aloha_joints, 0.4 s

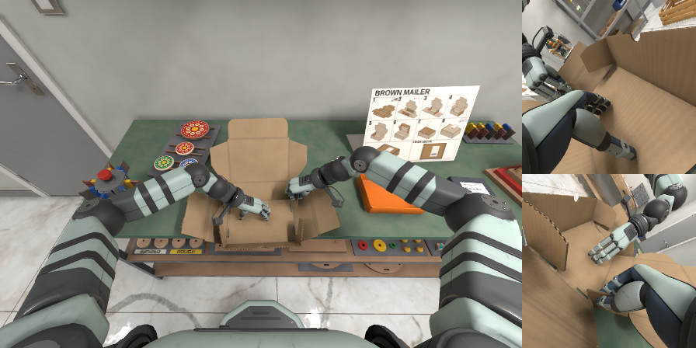R joints 77 45 93 92 50 -12 -131, 494 -120 862, 10 3 -99, 6 100 4, 0, tips 11 31 106, 18 42 105, 3 46 105, -11 48 104. L joints 65 32 100 91 55 -2 -129, 441 25 813, 0 -3 -100, 0 100 -3, 78, tips 12 6 104, 18 -84 105, 3 -84 105, -11 -85 102. Torso joints 743. Base. Head 0 52. Camera 125 -1 1469, 61 0 -79, 0 -100 0
[1.131, 0.557, 1.748, 1.596, 0.964, -0.032, -2.246, 0.97, 0.012, 0.006, 0.104, 0.018, -0.084, 0.105, 0.003, -0.084, 0.105, -0.011, -0.085, 0.102, 1.337, 0.787, 1.621, 1.613, 0.879, -0.212, -2.286, 0.00, 0.011, 0.031, 0.106, 0.018, 0.042, 0.105, 0.003, 0.046, 0.105, -0.011, 0.048, 0.104, 0.743, 0.000, 0.000, 0.000, 0.001, 0.909]

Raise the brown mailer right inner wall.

[1.112, 0.554, 1.734, 1.567, 0.954, -0.038, -2.269, 0.78, 0.012, -0.007, 0.106, 0.018, -0.084, 0.105, 0.003, -0.079, 0.106, -0.010, -0.085, 0.102, 1.253, 0.871, 1.639, 1.859, 0.736, 0.137, -2.119, 0.00, 0.018, 0.067, 0.085, 0.016, 0.025, 0.095, 0.004, 0.036, 0.100, -0.010, 0.040, 0.099, 0.741, 0.000, 0.000, 0.000, 0.002, 0.907]
